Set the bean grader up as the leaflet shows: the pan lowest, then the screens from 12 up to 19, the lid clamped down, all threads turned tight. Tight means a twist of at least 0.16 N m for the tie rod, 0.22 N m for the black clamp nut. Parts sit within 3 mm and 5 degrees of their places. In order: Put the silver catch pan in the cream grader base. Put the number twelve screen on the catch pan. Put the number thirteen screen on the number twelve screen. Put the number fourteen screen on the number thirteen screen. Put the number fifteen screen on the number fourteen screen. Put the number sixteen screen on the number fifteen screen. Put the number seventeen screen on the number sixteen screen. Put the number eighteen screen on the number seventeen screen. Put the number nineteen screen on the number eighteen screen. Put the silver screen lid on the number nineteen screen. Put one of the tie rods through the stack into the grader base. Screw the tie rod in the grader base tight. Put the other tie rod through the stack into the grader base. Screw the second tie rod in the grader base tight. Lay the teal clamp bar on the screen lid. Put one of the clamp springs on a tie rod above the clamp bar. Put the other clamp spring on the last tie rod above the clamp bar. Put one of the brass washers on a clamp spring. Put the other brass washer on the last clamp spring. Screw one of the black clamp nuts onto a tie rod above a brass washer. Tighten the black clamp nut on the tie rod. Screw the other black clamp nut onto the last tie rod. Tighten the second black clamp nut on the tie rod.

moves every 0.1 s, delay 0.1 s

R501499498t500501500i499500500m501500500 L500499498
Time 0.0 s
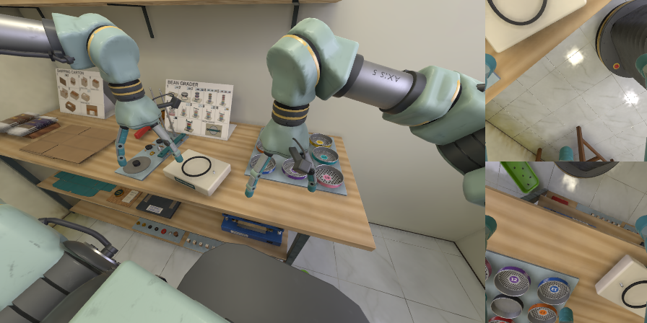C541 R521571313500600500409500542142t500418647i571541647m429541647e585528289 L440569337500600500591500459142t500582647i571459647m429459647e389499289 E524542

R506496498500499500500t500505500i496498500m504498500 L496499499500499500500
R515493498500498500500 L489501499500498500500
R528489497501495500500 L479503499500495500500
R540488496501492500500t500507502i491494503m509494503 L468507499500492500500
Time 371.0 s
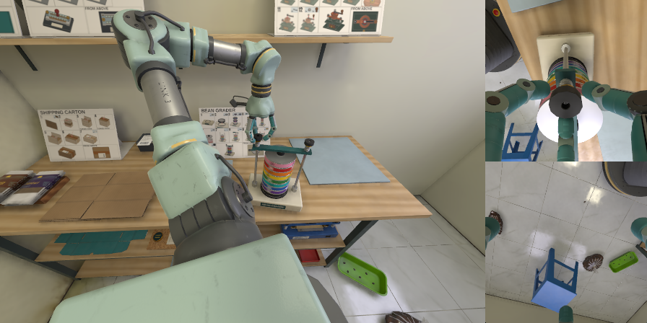C540 R598580120500600500515500599140t500421646i567539646m432539647e545555087 L515579375500600500461500592038t500527646i523487647m477487647e451508349 E574541

L499499500500431500500
L499499500500431500500
L499499500500431500500
L499499500500431500500e499502501
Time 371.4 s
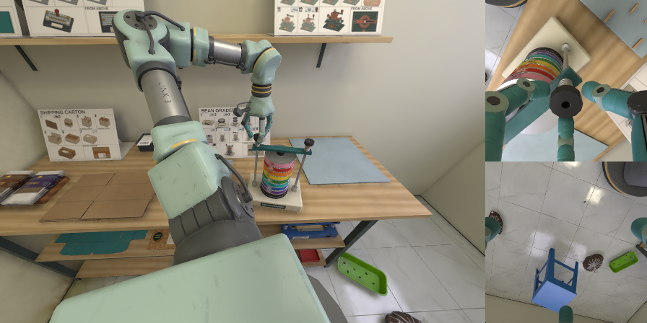C540 R598580120500600500515500599140t500421646i567539646m432539647e545555087 L515579375500600500402500520038t500527646i524487647m477487647e451508349 E574541

L499499500500435499500
L499499499500455499500
hold
hold
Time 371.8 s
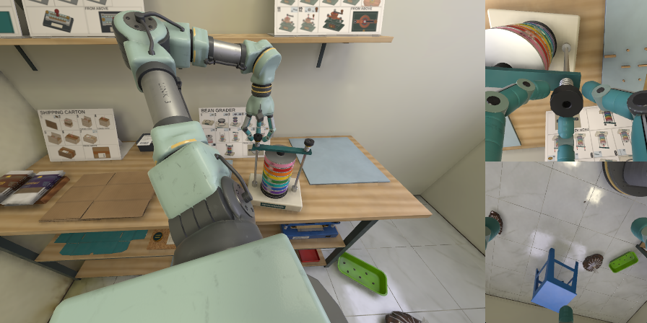C540 R598580120500600500515500599140t500421646i567539646m432539647e545555087 L515579375500600500411500454038t500527646i523487647m477487647e451509349 E574541

hold
L499499500500500500500
L499499500500501500500t500496500i496502500m504502500
L498499500500509500500i495503500m505503500
L498499500500520500500t500496500i495503500
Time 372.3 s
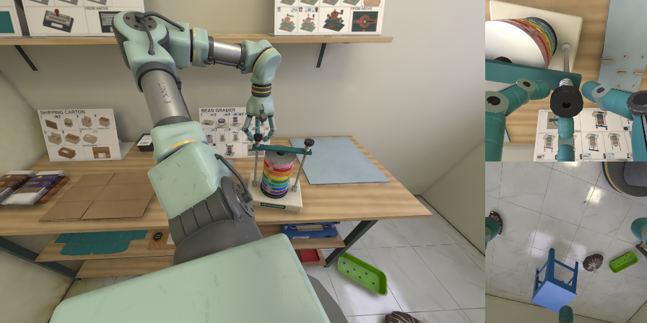C540 R598580120500600500515500599140t500421646i567539646m432539647e545555087 L515579375500600500413500450036t500526646i523487647m478487647e451509349 E574541

L499499500500538500500t500501500i495503500m505503500
L499499500500554500500t500497499i495503498m505502498
L499499499500565500500t500492497i489506495m511505495
L499499499500568500500t500487495i484510491m517508491
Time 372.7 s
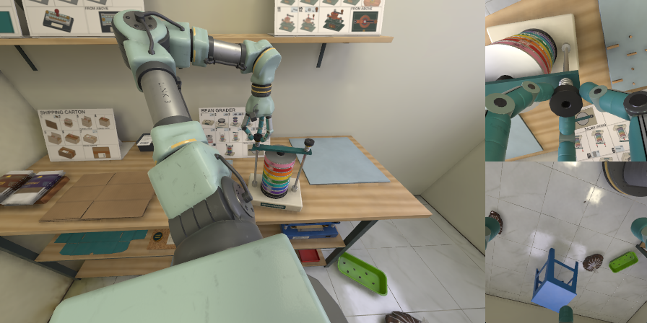C540 R598580120500600500515500599140t500421646i567539646m432539647e545555087 L515579375500600500401500489030t500524646i519488648m480490647e451508349 E574541

L499499499500569500500i484510491m517508491
L498499499500569500500e500502502
L498498499500569500500
L498498500500569500500
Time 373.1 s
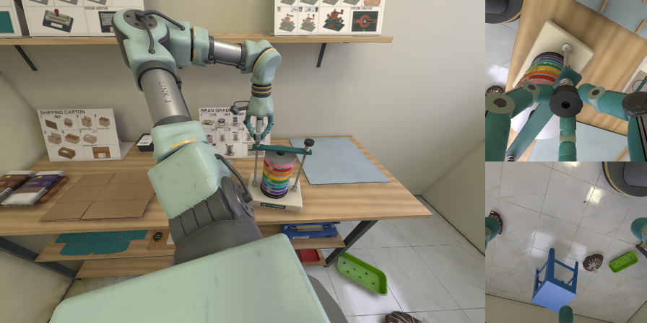C540 R598580120500600500515500599140t500421646i567539646m432539647e545555087 L515579375500600500427500568027t500522646i518488647m481491646e451508349 E574541

L498499500500569500500m517506491
L499498500500569500500
L499498500500569500500
L499498500500569499500
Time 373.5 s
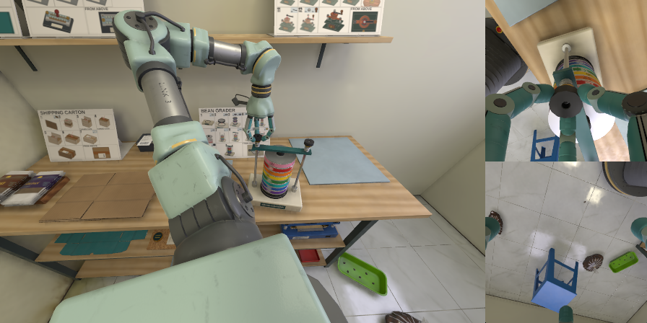C540 R598581120500600500515500599140t500421646i567539646m432539647e545556087 L515579375500600500504500600027t500522646i518488647m481491646e451508349 E574541

L498498500500569499500
L498498500500569499500e499503501
L498498500501569500500
L499498500501569500500
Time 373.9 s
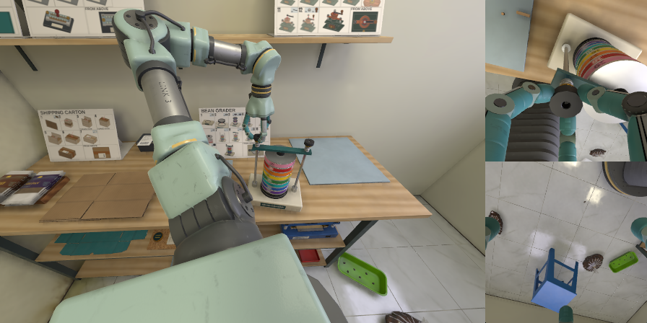C540 R598581120500600500515500599140t500421646i567539646m432539647e545556087 L515579375500600499585500553027t500522646i518488647m481491646e451509349 E574541

L499498500500569500500i485511491m518505492
L499498500500569500500
L499498500500569500500
L499498500500569500500
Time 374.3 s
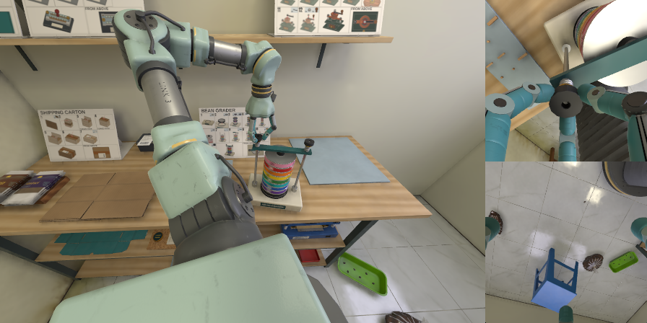C540 R598581120500600500515500599140t500421646i567539646m432539647e545555087 L515579375500600500598500480027t500522646i518489647m481491646e451508349 E574541

L499498500500569500500
L499498500500569500500e499504502
L499498500500570500500
L499498500500570500500
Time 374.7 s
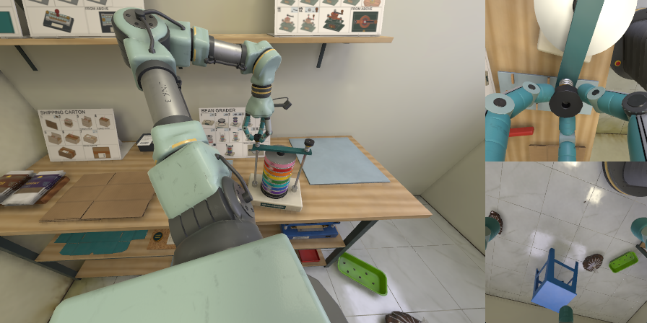C540 R598581120500600500515500599140t500421646i567539646m432539647e545555087 L515579375500600500548500412027t500522646i518489647m481491646e451508349 E574541

L499498500500569500500
L500498499500565500500
L500498499500545500500
L499498499500522500500
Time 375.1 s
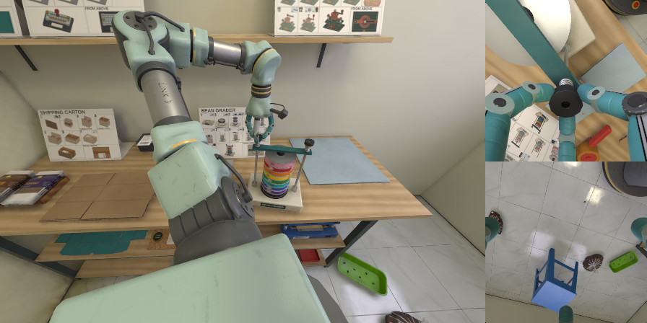C540 R598581120500600500515500599140t500421646i567539646m432539647e545555087 L515579375500600500465500406027t500522646i518489647m481491646e451508349 E574541

hold
hold
L499498499500500500500
hold
L499498499500499500500t500492497i488507494m513504495
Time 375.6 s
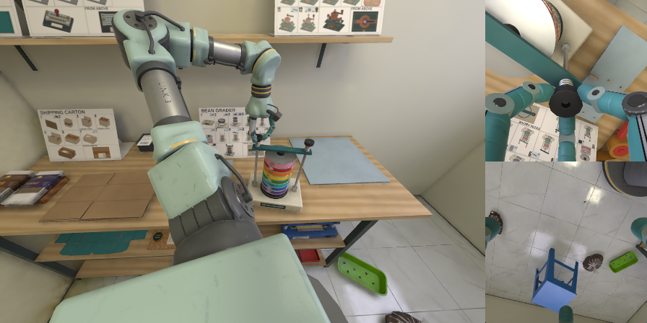C540 R598581120500600500515500599140t500421646i567539646m432539647e545555087 L515579375500600500447500415027t500522646i518489647m482491646e451508349 E574541

L500498499500492500500t500497499i496503498m504501498
L500498499500482500500t500501500i501500500m499500500
L499498499500463500500t500502500i502499500m498499500
L499499499500446500500t500503500i502498500m497499500
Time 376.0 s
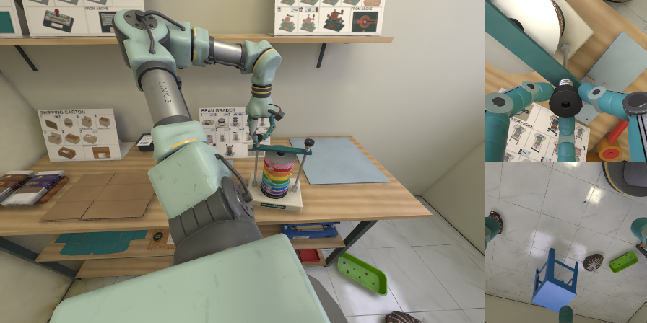C540 R598581120500600500515500599140t500421646i567539646m432539647e545555087 L515579375500600500460500408030t500523646i520488647m480489647e451508349 E574541

L499499500500435500500i502498500e499502501
L499499500500432500500
L499499500500431500500
L499499500500431500500i501499500m499499500
